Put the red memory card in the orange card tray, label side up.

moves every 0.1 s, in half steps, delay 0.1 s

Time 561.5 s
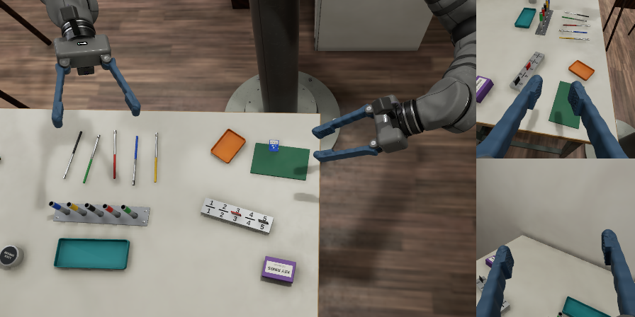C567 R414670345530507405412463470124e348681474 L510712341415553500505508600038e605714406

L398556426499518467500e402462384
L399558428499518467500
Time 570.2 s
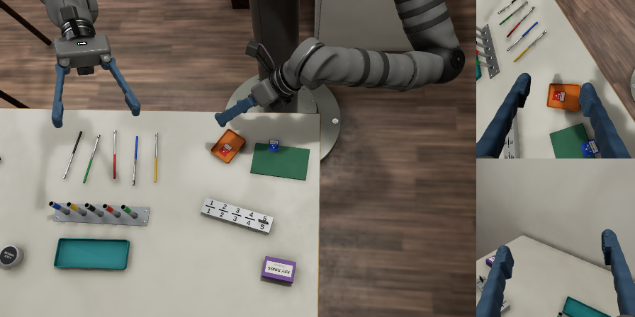C567 R414670345530507405412463470124e348681474 L467728375429571500553553566070e586718394

hold
hold
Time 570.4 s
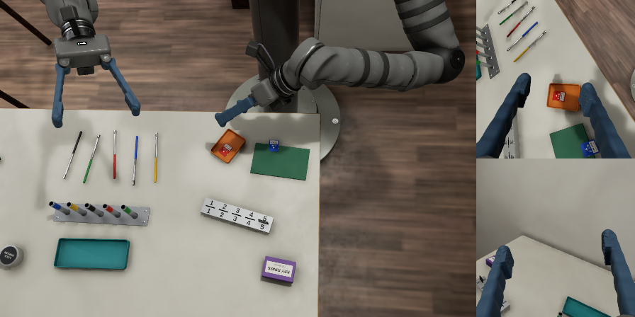C567 R414670345530507405412463470124e348681474 L467728375429571500553553566070e586718394

done
